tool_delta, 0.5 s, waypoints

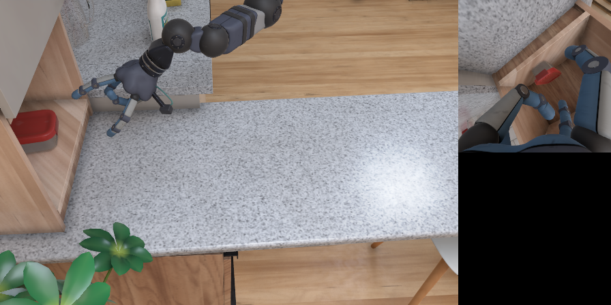R -282 676 732, -70 70 -16, -68 -71 -17, 42, tips 0 28 98, 72 0 147, 0 86 147, -72 0 147. Base. Camera 842, 0 75 66, 100 0 0

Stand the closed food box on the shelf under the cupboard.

done
